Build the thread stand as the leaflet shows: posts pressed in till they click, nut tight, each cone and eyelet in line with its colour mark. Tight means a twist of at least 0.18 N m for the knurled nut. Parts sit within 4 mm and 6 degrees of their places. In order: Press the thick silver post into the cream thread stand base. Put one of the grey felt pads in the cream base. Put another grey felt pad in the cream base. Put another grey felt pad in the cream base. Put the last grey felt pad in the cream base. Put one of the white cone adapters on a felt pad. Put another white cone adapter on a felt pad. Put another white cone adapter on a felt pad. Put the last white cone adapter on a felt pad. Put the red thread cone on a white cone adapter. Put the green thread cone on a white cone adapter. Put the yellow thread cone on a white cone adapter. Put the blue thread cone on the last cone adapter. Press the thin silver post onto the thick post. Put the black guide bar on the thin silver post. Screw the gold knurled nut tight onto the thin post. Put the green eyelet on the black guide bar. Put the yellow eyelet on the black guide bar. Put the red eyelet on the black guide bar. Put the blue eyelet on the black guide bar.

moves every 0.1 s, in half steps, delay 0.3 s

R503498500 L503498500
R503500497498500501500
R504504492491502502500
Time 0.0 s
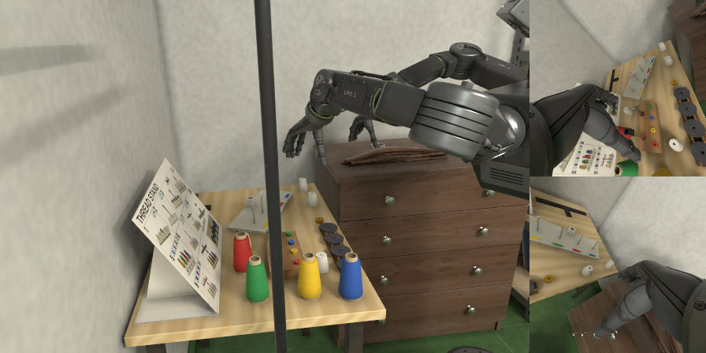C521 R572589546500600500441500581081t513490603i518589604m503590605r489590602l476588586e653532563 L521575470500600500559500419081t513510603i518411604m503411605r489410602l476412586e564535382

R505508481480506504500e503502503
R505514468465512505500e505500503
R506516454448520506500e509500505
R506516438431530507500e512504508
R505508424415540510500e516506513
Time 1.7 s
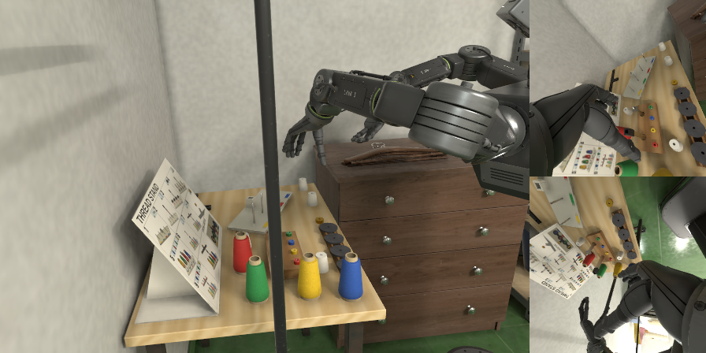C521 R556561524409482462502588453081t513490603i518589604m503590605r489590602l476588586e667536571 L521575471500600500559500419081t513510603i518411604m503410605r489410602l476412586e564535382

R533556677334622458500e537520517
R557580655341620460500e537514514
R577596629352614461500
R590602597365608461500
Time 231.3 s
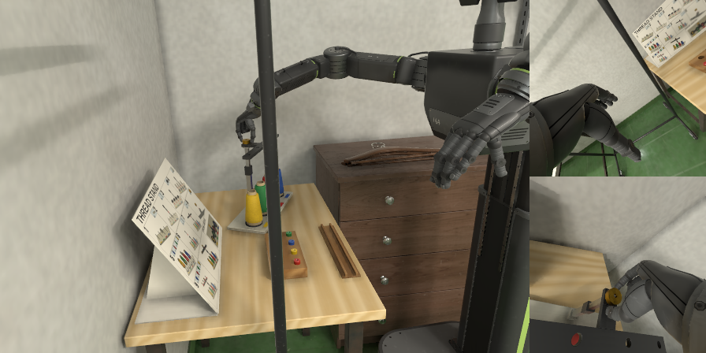C521 R478587566500600500424500565021t510517604i513562605m506537557r491535549l481534545e560530591 L570555379500600500599500514081t513510603i518411604m503410605r489410602l476412586e668515376

R501498502i500499500l500500501
R501492502
R501482502r500500501l501500501e500486497
R506464501500496500500e506472501
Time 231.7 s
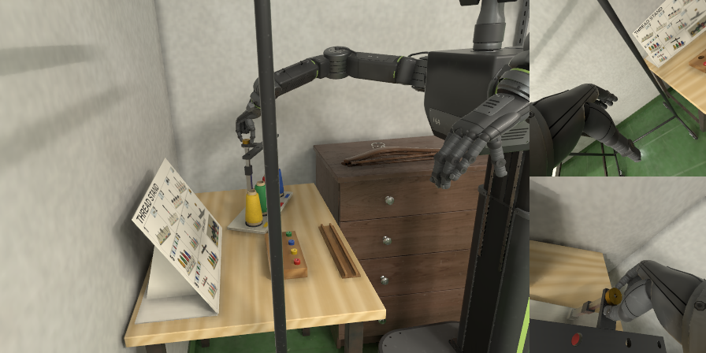C521 R478587566500600500424500565020t513516605i512563605m506536562r491534554l481533548e560530591 L570555379500600500599500514081t513510603i518411604m503410605r489410602l476412586e668515376

R509448498500494500500e510462502
R521436494500486500500r500499501e517462512
R534434488500480500500l500499501e527468524
R555452479500472500500e538476536
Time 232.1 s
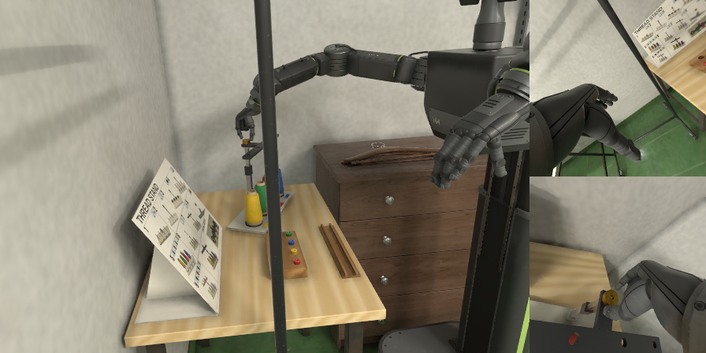C521 R478582566500600500423500563020t513517605i512562605m506536562r491534555l482533549e561526591 L570555379501600500599499514081t513510603i518411604m503411605r489410602l476412586e668515376

R570478469500466500500e541492544
R582514459499462498500e539510545
R587544452499458498500e538518544
R587566445499458498500
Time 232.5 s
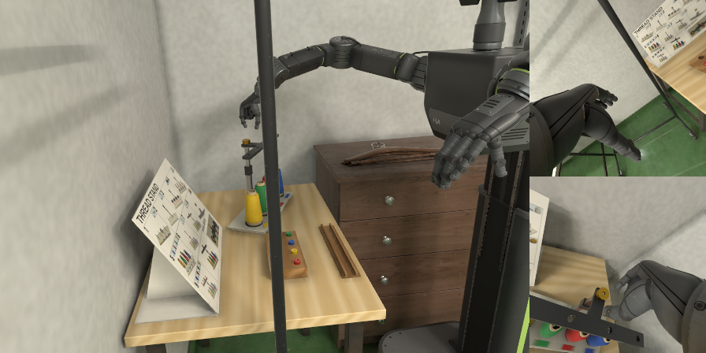C521 R486573562500600501414499551020t513517605i512562605m506536562r491533556l482532550e566521597 L570555379500600500599500514081t513510603i518411604m503411605r489410602l476412586e668515376

R582580439499456498500
R575588434499456498500
R567592430499456498500
R559594424499458498500
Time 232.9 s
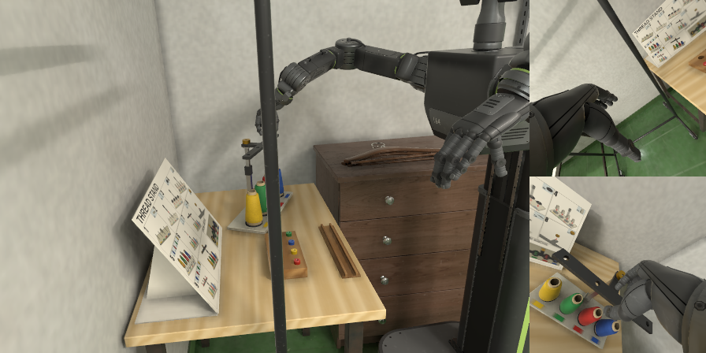C521 R500583553500600501404499529020t513517605i512562605m506536562r491533556l482532550e572525603 L570555379500600500599500514081t513510603i518411604m503410605r489410602l476412586e668515376

R550594418499458498500
R537594413499456498500
R526592409497456500500
R517592406497456500500
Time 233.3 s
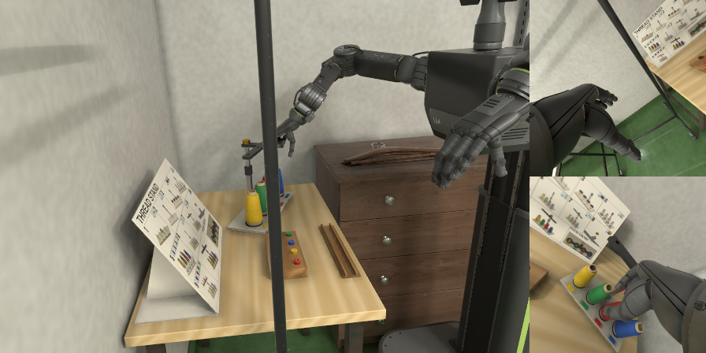C521 R510599541500600501400500504020t513517605i512562605m506536562r491533556l482532550e569531602 L570555379500600500599500514081t513510603i518411604m503410605r489410602l476412586e668515376

R508592403497458500500
R498590403498458501500e446544428
R490590405498458501500e448544421
R485586412498462501500e454544419
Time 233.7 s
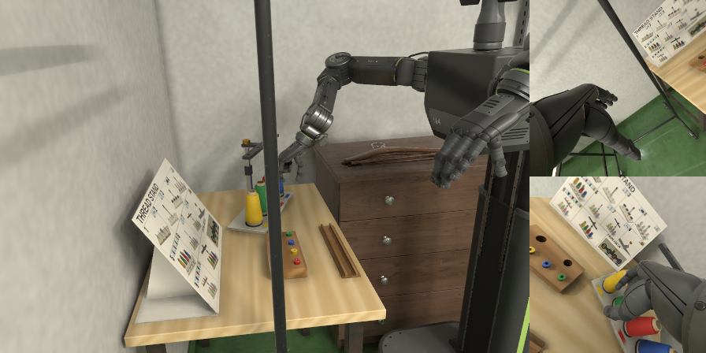C521 R513614525500600501402500478020t513517605i512562605m506536562r491533556l482532550e561538594 L570555379500600500599500514081t513510603i518411604m503411605r489410602l476412586e668515376

R482582421498466501500
R485572437498474501500
R488560453498482501500
R492544471
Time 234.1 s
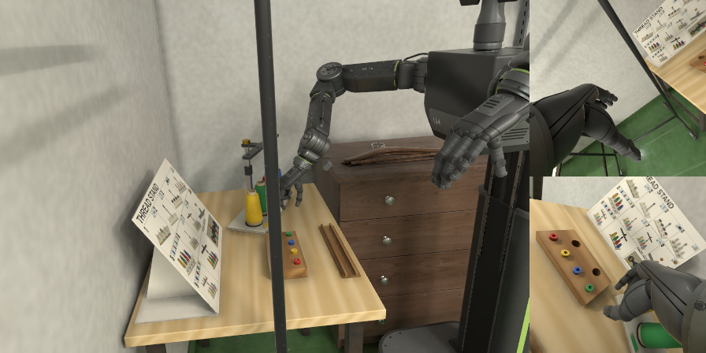C521 R510629509500600501410501457020t513517605i512562605m506536562r491533556l482532550e553545580 L570555379500600500599500514081t513510603i518411604m503410605r489410602l476412586e668515376

R496528485
R498514494
hold
hold
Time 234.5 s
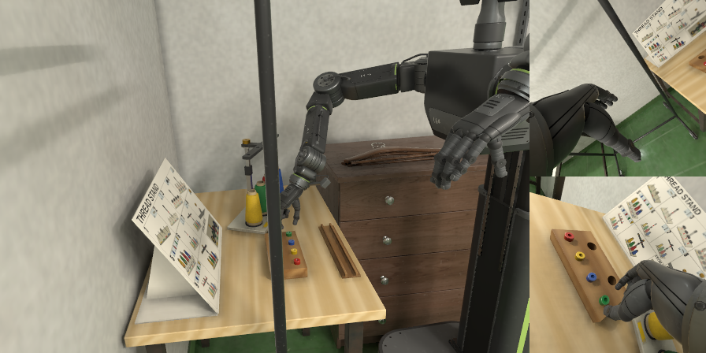C521 R508638503500600500414500450020t513517605i512562605m506536562r491533556l482532550e550551573 L570555379500600500599500514081t513510603i518411604m503410605r489410602l476412586e668515376

hold
hold
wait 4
R501498504
hold
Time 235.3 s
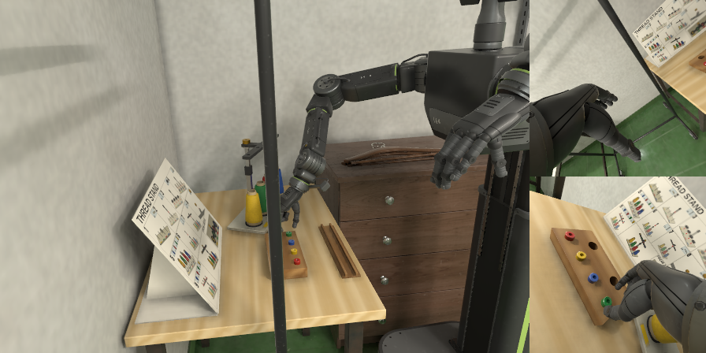C521 R508639502500600500413500450020t513517605i512562605m506536562r491533556l482532550e550552573 L570555379500600500599500514081t513510603i518411604m503410605r489410602l476412586e668515376

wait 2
R503510503t500503499i501498500
R504520505t500504499
R504526505t500511498i501490499m500501499r500500498l501501499
R503526503t500499500i500499500m500501501r501500500l501500500
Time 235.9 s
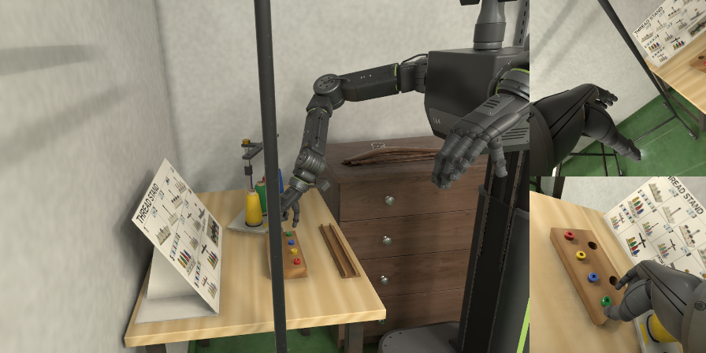C521 R508639503500600500413500450019t513517605i512562605m506536562r491533556l482532550e550552573 L570555379500600500599500514081t513510603i518411604m503410605r489410602l476412586e668515376

Rt501507499i501492499m500500499r500500499l500500499
R501508502t500497501i500503501m500500501r500500501l500500501
Rt500498501
Ri499504501
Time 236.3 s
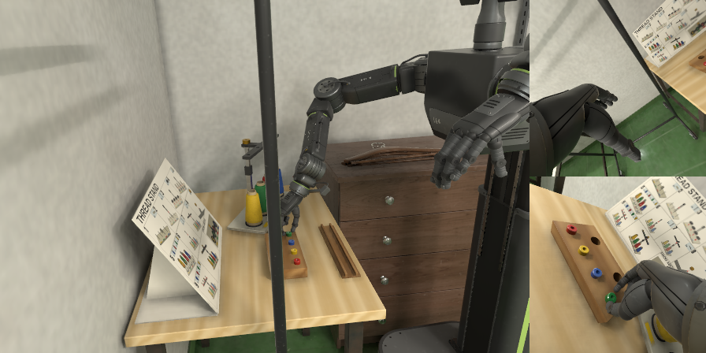C521 R508643503500600500413500450012t513522604i513557605m506537562r492533555l482533550e551555572 L570555379500600500599500514081t513510603i518411604m503410605r489410602l476412586e668515376

hold
Ri499503500
Rt500506500i500495500
Ri500495500
hold
Rt500506500i500494500
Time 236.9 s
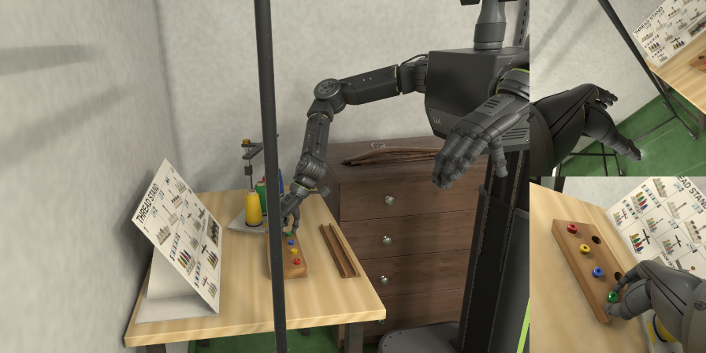C521 R508643503500600500413500450014t513521605i513557605m506537562r492534556l482533550e551556572 L570555379500600500599500514081t513510603i518411604m503410605r489410602l476412586e668515376

Rt500501500i500494500
Rt500503499i500497499
Rt501508497i501494497m500500498r500500498l500500498
Rm500500497
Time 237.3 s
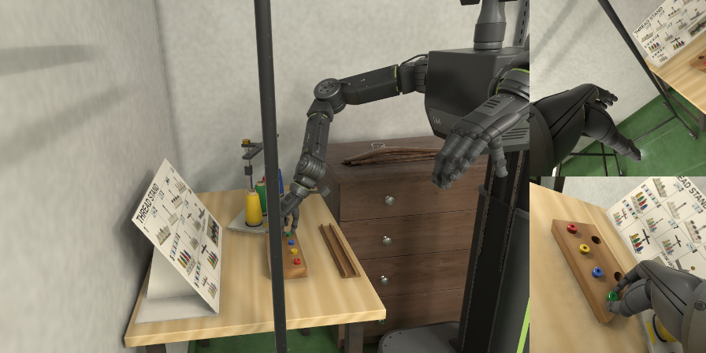C521 R508643503500600500413500450007t513525605i513552606m506537562r492534556l482533550e551555572 L570555379500600500599500514081t513510603i518411604m503410605r489410602l476412586e668515376

R503496503i501493498r500500497
R503490503m500500497l501500498
R501474502m500500497r500500498e494476499
R501454502500498500500e494460505
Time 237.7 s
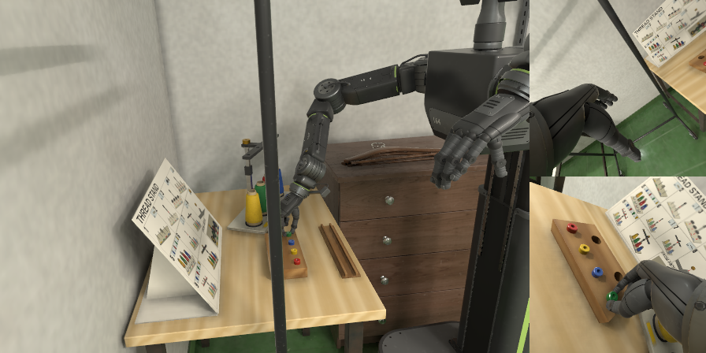C521 R508643503500600500413500450006t513526604i513552605m506537560r492533554l482533549e551555572 L570555379500600500599500514081t513510603i518411604m503410605r489410602l476412586e668515376

R501430502500496500500m500500498r500500498l500500498
R501406502500494500500
R501388502500492500500
R501376502500492500500e506406521
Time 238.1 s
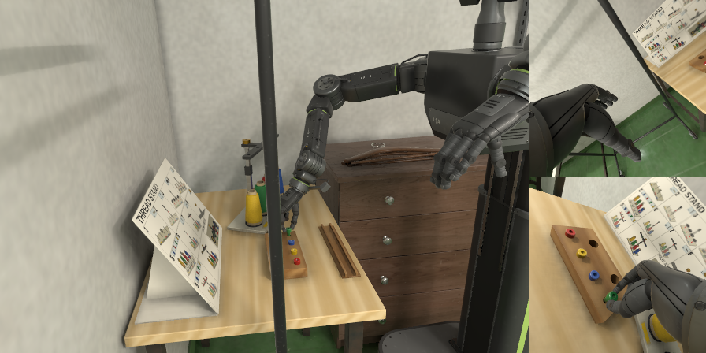C521 R508637503500600500414500449006t513526604i513552605m506537557r492533552l482533547e550550573 L570555379500600500599500514081t513510603i518411604m503410605r489410602l476412586e668515376

R501370504500490497500
R499366508500490497500
R494368521502490499500e525418531
R489376534500488500500e533438543
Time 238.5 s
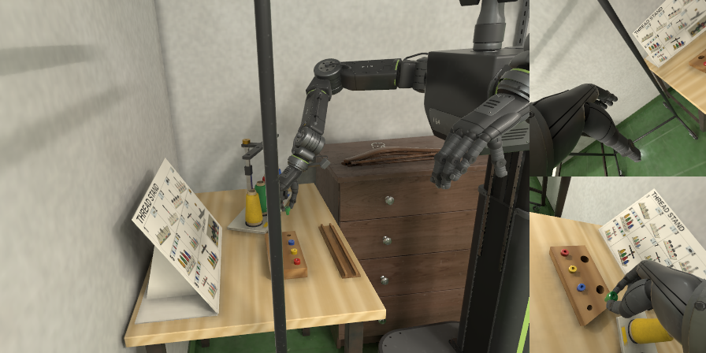C521 R508617503499600500416500445006t513526604i513552605m506537556r492533551l482533546e551535577 L570555379500600500599500514081t513510603i518411604m503410605r489410602l476412586e668516376

R482390554500488500500e540454555
R475408574499488498500e544464557
R467424592499490498500t500507499r500501499l500501499e546480560
R462442606500490500500e546494560
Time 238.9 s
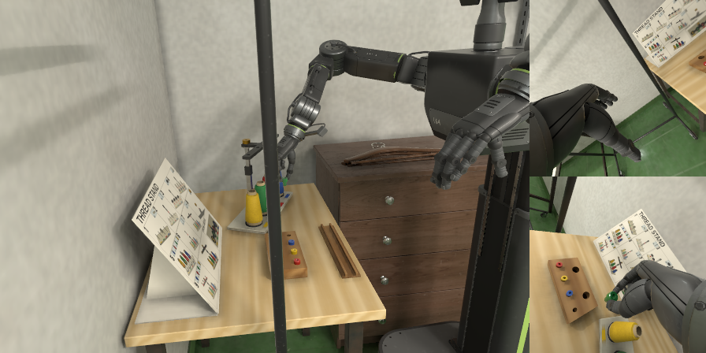C521 R506596508500600500420500440006t513526604i513552605m506537556r492533551l482533546e557523584 L570555379500600500599500514081t513510603i518411604m503410605r489410602l476412586e668515376

R458456617500490500500
R456468621500488500500
R455478619500488500500
R455486612500490500500
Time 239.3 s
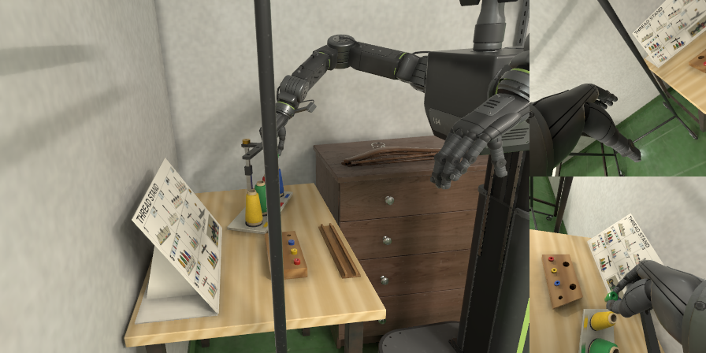C521 R500585525500600500424500435006t512526605i513552605m506537556r492534550l482534545e565522595 L570555379500600500599500514081t513510603i518411604m503410605r489410602l476412586e668515376

R456492598501492502500
R464500579501494502500
R471504557e497510500
R482506535
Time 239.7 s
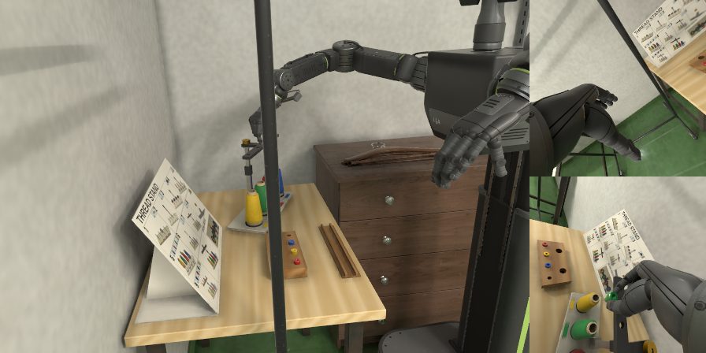C521 R492582544500600500428500431006t512526605i513552605m506537556r492534550l482534545e569527601 L570555379500600500599500514081t513510603i518411604m503410605r489410602l476412586e668515376

R490504519500498500500
hold
hold
hold
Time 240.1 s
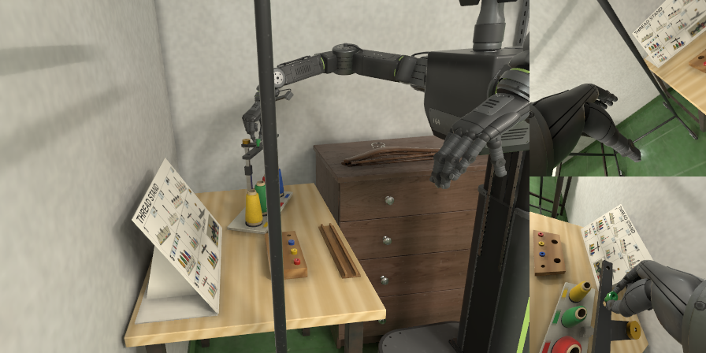C521 R487583551500600500429500429006t512526605i513552605m506537556r492534550l482534545e569528601 L570555379500600500599500514081t513510603i518411604m503410605r489410602l476412586e668516376

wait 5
R504500502
R505500503
R505500503
R504500502
R504506502
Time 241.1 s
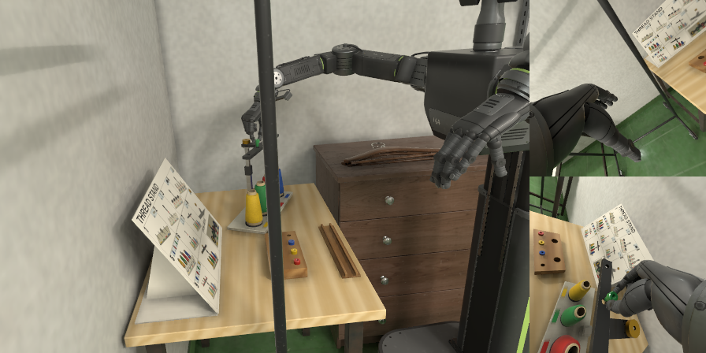C521 R487583552500600500430500429006t512526605i513552605m506537556r492534550l482534545e569529601 L570555379500600500599500514081t513510603i518411604m503410605r489410602l476412586e668516376

R503514500
R501520502
R501522502
R503518500
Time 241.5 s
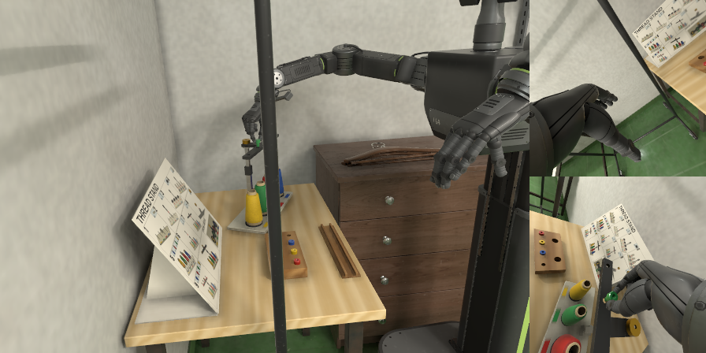C521 R488584552500600500430500429006t512526605i513552605m506537556r492534550l482534545e569529602 L570555379500600500599500514081t513510603i518411604m503410605r489410602l476412586e668516376

hold
R503502500
Rt502508498r500501500
hold
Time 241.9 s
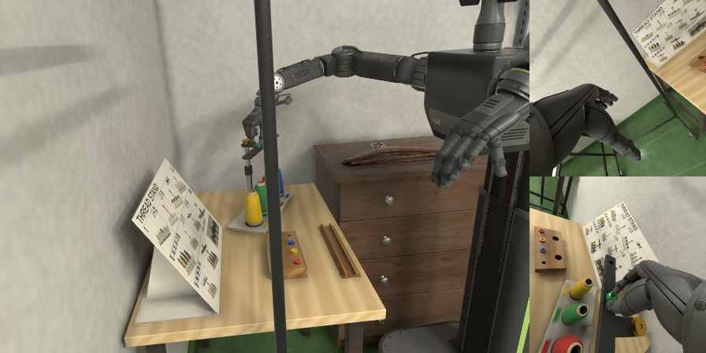C521 R488587552500600500430500429006t512526605i513552605m506537556r492534550l482534545e569530601 L570555379500600500599500514081t513510603i518411604m503410605r489410602l476412586e668516376

hold
Rt501504499i501496499
Rt499500500i500499500r500499500
Rt500499500i500501500
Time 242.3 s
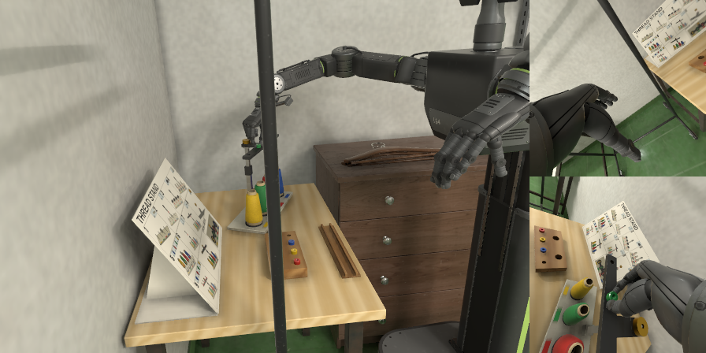C521 R488587552500600500430500429006t513526605i513552605m506537556r492535550l482534545e569530601 L570555379500600500599500514081t513510603i518411604m503410605r489410602l476412586e668516376

Rt500498500i500502500
Rt500498500i500503500
Rt500497500i500503500
R504494499t500494500i499506500m500500502r500500502l500500501
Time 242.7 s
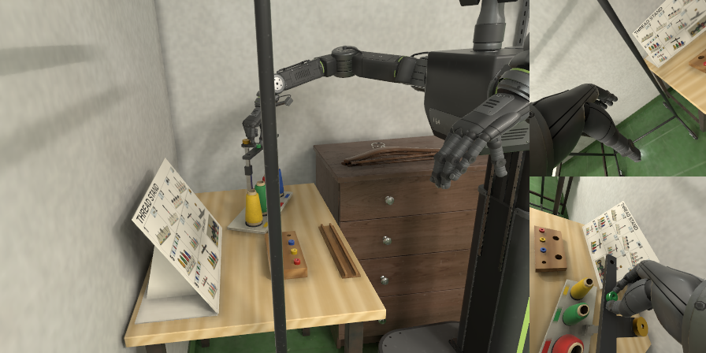C521 R488587552500600500430500429008t512525605i513553606m506537556r492534550l482534545e569530601 L570555379500600500599500514081t513510603i518411604m503411605r489410602l476412586e668516376

R507490496i499506500r500500503l500499503
R520486489i500503500r500500503
R531490478t501500500m499500502r500500503l500499503
R546500462i500499500m499500504l501499502
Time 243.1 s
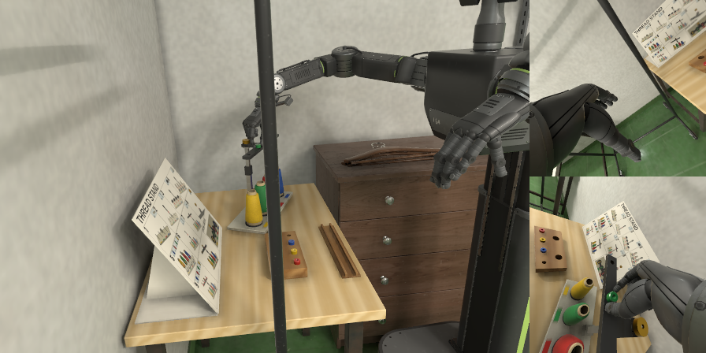C521 R488587552500600500430500429016t512520605i512559606m506537558r492534551l482534546e569530602 L570555379500600500599500514081t513510603i518411604m503410605r489410602l476412586e668516376

R557514446t500501500m500500502r500500502l500500501e512488508
R562536431m500500502l500500501e503488500
R562554418m500500502
R556566408e473508476
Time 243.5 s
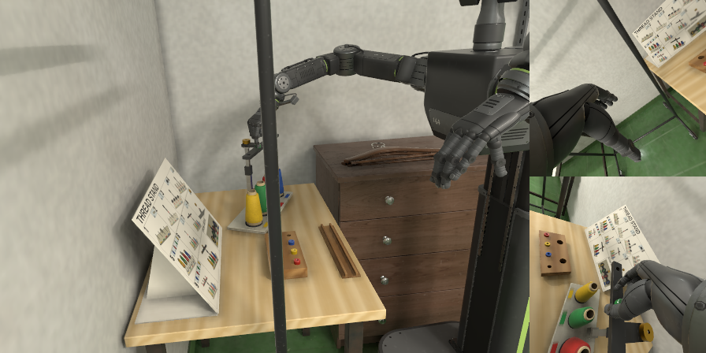C521 R494586546500600500429500429016t513519605i513560606m505537561r492534554l482532549e571529603 L570555379500600500599500514081t513510603i518411604m503410605r489410602l476412586e668516376

R548572401m500500501r500500501e461520465
R536576396e448526449
R526576393
R518576392
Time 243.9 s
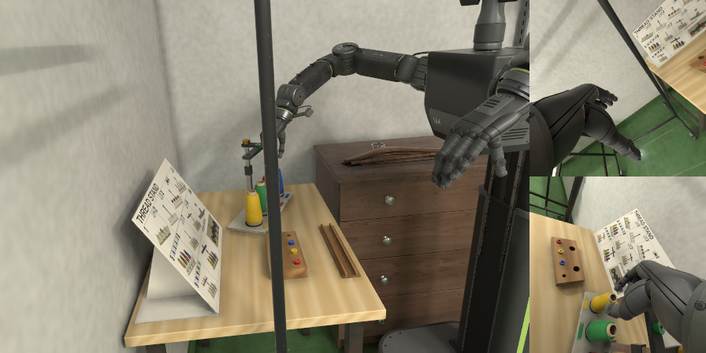C521 R504597531500600500429500429016t512520605i512559606m505536562r492534555l482533549e567529600 L570555379500600500599500514081t513510603i518411604m503410605r489410602l476412586e668516376

R512576392
R508574390
R507576391
R505576392
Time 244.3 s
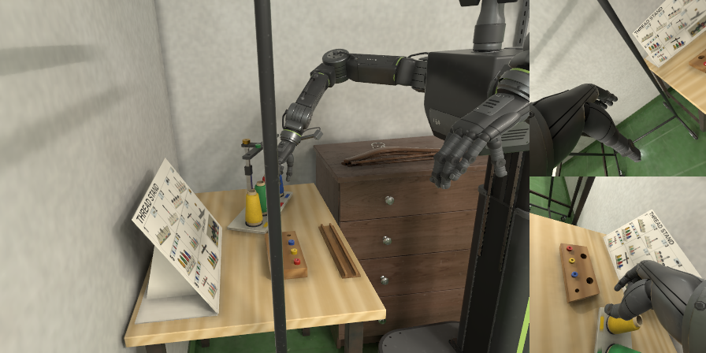C521 R507610513500600500430501429016t512520605i512559606m505536562r492534556l482533549e557535588 L570555379500600500599500514081t513510603i518411604m503410605r489410602l476412586e668516376

R506576394e466562404
R508576403
R510572412
R511564429
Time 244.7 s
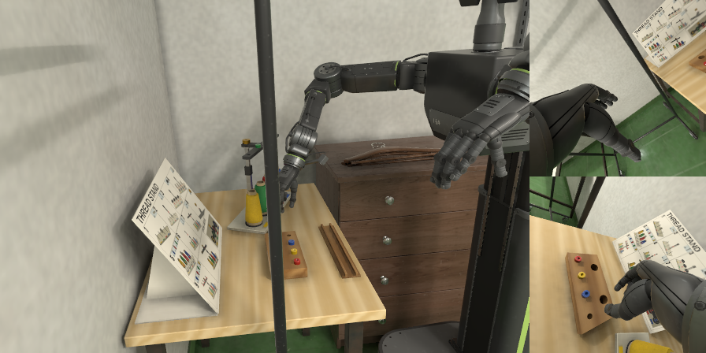C521 R508624494501600500430501429016t512520605i512559606m505536562r492534556l482533549e549545573 L570555379500600500599500514081t513510603i518411604m503410605r489410602l476412586e668516376

R509552448
R508538468
R505524483
R502512493
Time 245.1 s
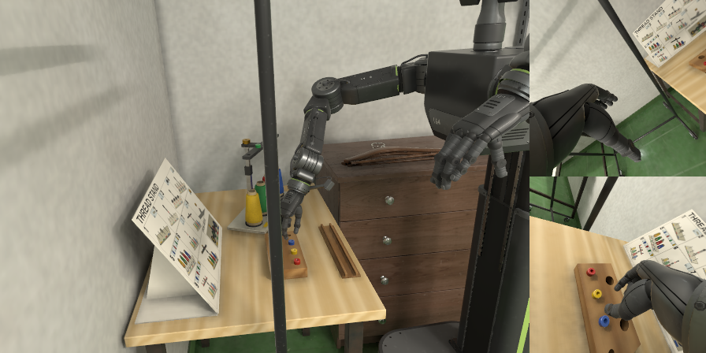C521 R510635480501600500430501429016t512520605i512559606m505536562r492534556l482533549e547555560 L570555379500600500599500514081t513510603i518411604m503410605r489410602l476412586e668515376

hold
hold
hold
hold
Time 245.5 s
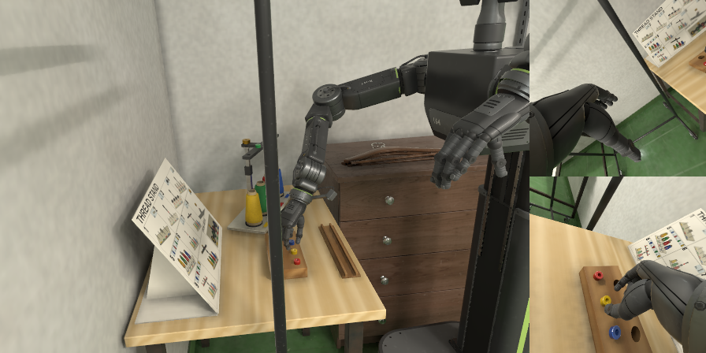C521 R510638478500600500430500429016t512520605i512559606m505536562r492534556l482533549e548558557 L570555379500600500599500514081t513510603i518411604m503410605r489410602l476412586e668515376

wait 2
R503510503
R504520505
R505526503
R503524503
R503516503
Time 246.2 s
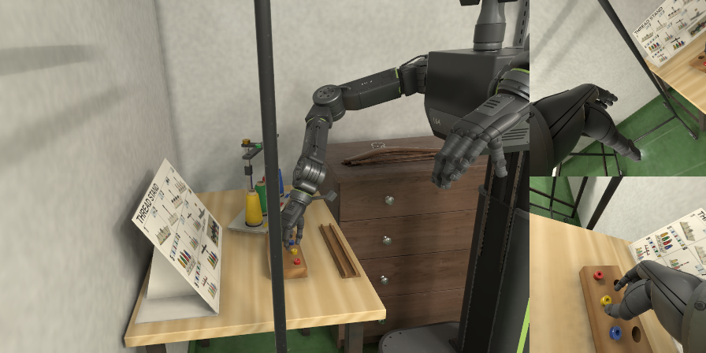C521 R510640478500600500430500429016t512520605i512559606m505536562r492534556l482533549e548559557 L570555379500600500599500514081t513510603i518411604m503410605r489410602l476412586e668515376

R501508502
hold
Ri500499500
hold
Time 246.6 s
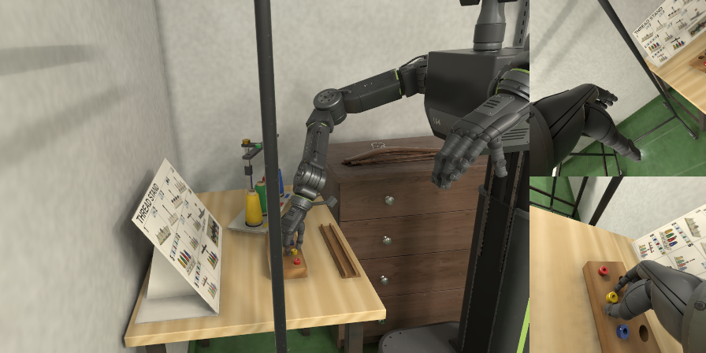C521 R510643478500600500430500429016t512519605i512559606m505536562r492534556l482533549e549561556 L570555379500600500599500514081t513510603i518411604m503410605r489410602l476412586e668515376

hold
Rt500506500i500494500
hold
Rt501507500i501493500
Rt500506500i501492500
Rt500502499i501492499
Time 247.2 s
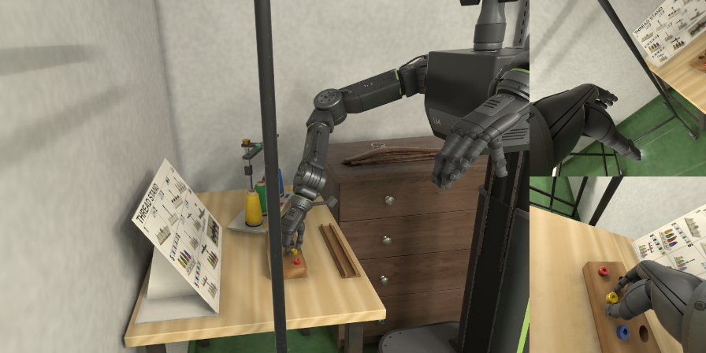C521 R510643478500600500430500429011t512523605i512557606m505536562r492534556l482533549e548562556 L570555379500600500599500514081t513510603i518411604m503410605r489410602l476412586e668515376

Rt500501499i501491499
Rt501505499i501494499
Rt501510498i502491497m500500498r500500498l501500499
R503496503m500500497l501501498
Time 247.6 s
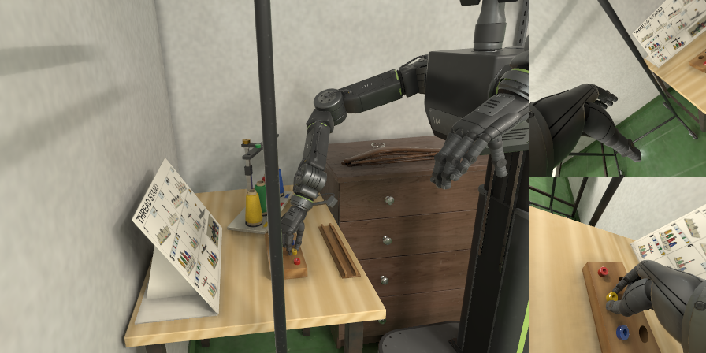C521 R510643478500600500430500429007t512524605i513552606m505536562r492534556l482533549e548562556 L570555379500600500599500514081t513510603i518411604m503410605r489410602l476412586e668515376

R504488505i501491497r500500497
R501468507m500500497l500500498e493474504
R497450513m500500497r500500498l500500498
R492430525
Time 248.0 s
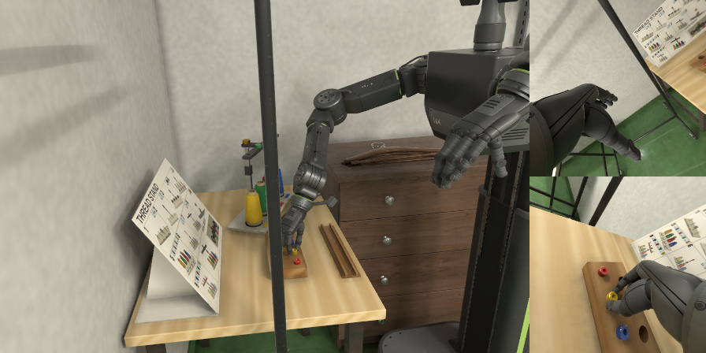C521 R510643478500600500430500429006t513526605i513551606m505537560r492534554l482533548e548561556 L570555379500600500599500514081t513510603i518411604m503410605r489410602l476412586e668516376

R486416537m500500498r500500498
R479406553
R473404566e503422554
R472404577
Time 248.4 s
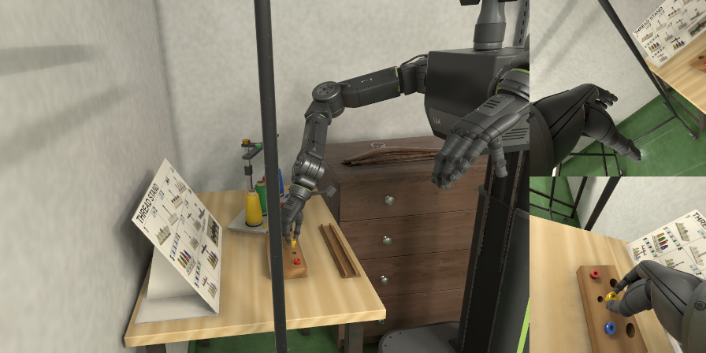C521 R509632481500600500429500429006t513526605i513551606m505537557r492534552l482533546e547553561 L570555379500600500599500514081t513510603i518411604m503410605r489410602l476412586e668515376

R470406584m500500499r499501499l500501499
R471410588
R470410589
R470412589
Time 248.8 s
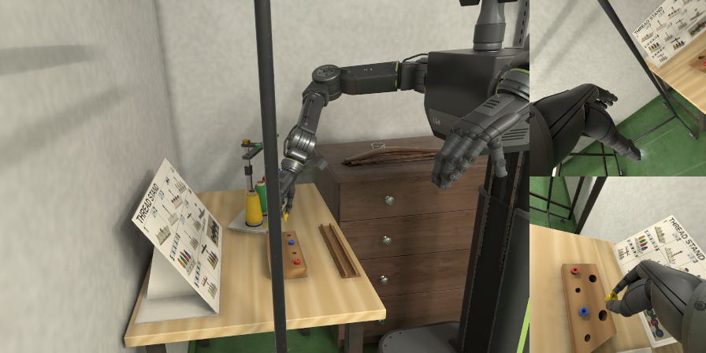C521 R504616493500600500429500429006t513526605i513551606m505537556r492534551l482534546e549541572 L570555379500600500599500514081t513510603i518411604m503411605r489410602l476412586e668516376

R468412591
R464412589e533462550
R460412587
R455414584
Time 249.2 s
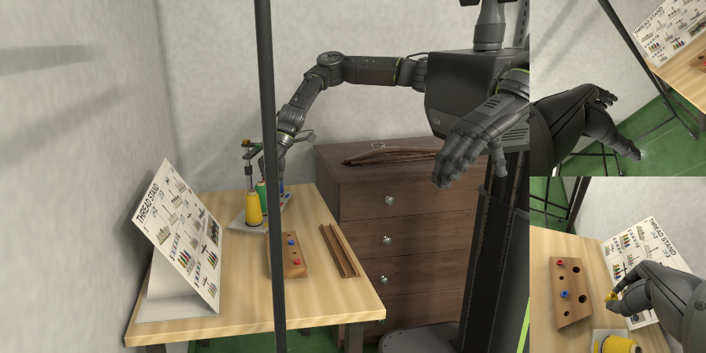C521 R499601508500600500429499429006t513526605i513551606m505537556r491535550l482534545e555532583 L570555379500600500599500514081t513510603i518411604m503410605r489410602l476412586e668516376

R449420580
R446436573
R447454564
R454476551
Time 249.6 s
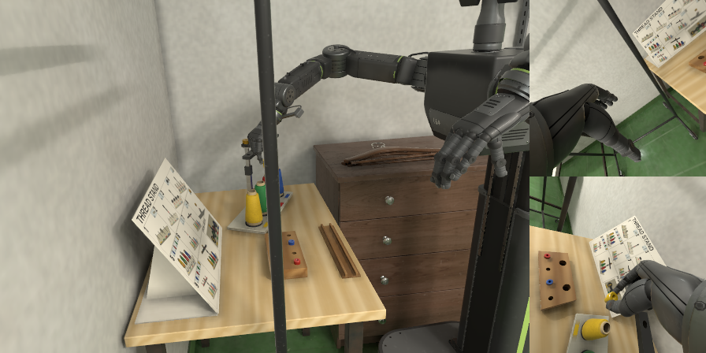C521 R491587522500600500430500429006t513526605i513551606m505537556r491535550l482534545e559528590 L570555379500600500599500514081t513510603i518411604m503411605r489410602l476412586e668516376

R464492538
R475504523
R487510513
R495508507
